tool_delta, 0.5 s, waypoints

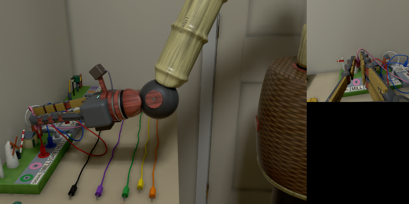R -258 282 632, -96 22 17, 18 -1 98, 13. Base. Camera 433, 0 36 93, 100 1 0

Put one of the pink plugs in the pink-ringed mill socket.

R433491531513512498488 B500500500
